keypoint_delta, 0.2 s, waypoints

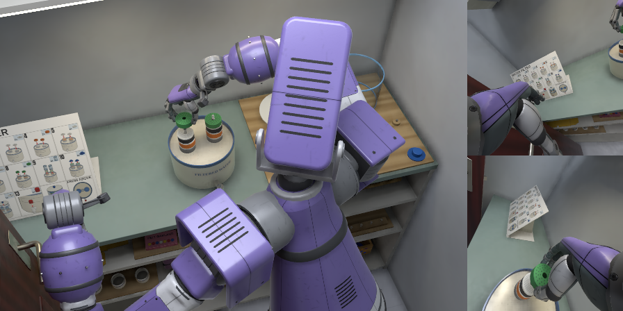R -178 1046 983, 0 100 0, -94 0 34, 43, tips 15 17 124, 24 74 126, 6 76 126, -10 42 56. L -410 996 605, 0 100 0, 61 0 -80, 96, tips 15 12 123, 21 -106 124, 4 -106 125, -13 -107 122. Base. Camera 1307, -2 78 63, 100 3 0

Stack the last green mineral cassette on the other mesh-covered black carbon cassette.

R499506501483500506511499496t501517497i499491499m500490498r500500500 L500500500 B500500500
